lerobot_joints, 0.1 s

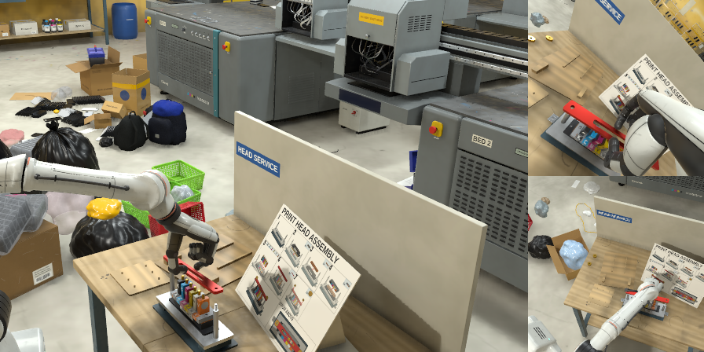R joints 7 -7 109 -2 54 -45, 573 -17 168, -5 -10 -99, 96 27 -8, 10, tips 25 45 155, 26 87 157, 9 64 89, -14 61 80, -31 59 72. Torso joints 364. Base. Camera 229 -1426 1055, 33 86 -39, 94 -35 3
{"j1.pos": 6.9, "j2.pos": -6.6, "j3.pos": 109.1, "j4.pos": -2.3, "j5.pos": 54.1, "j6.pos": -44.6, "grip.pos": 7, "thumb_x.pos": 24.8, "thumb_y.pos": 44.6, "thumb_z.pos": 154.7, "index_x.pos": 26.2, "index_y.pos": 87.2, "index_z.pos": 157.3, "middle_x.pos": 9.3, "middle_y.pos": 64.3, "middle_z.pos": 88.9, "ring_x.pos": -14.1, "ring_y.pos": 61.1, "ring_z.pos": 79.6, "little_x.pos": -31.4, "little_y.pos": 59.2, "little_z.pos": 72.1, "t1.pos": 364.1, "forward.pos": 0.0, "left.pos": 0.0, "turn_left.pos": 0.0}

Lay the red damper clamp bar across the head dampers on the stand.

{"j1.pos": 7.3, "j2.pos": -8.2, "j3.pos": 112.3, "j4.pos": 0.1, "j5.pos": 49.7, "j6.pos": -43.4, "grip.pos": 0, "thumb_x.pos": 25.9, "thumb_y.pos": 58.6, "thumb_z.pos": 148.6, "index_x.pos": 27.9, "index_y.pos": 73.8, "index_z.pos": 150.7, "middle_x.pos": 9.3, "middle_y.pos": 64.4, "middle_z.pos": 88.9, "ring_x.pos": -14.2, "ring_y.pos": 61.4, "ring_z.pos": 79.5, "little_x.pos": -30.9, "little_y.pos": 59.2, "little_z.pos": 72.0, "t1.pos": 364.2, "forward.pos": 0.1, "left.pos": 0.0, "turn_left.pos": 0.0}
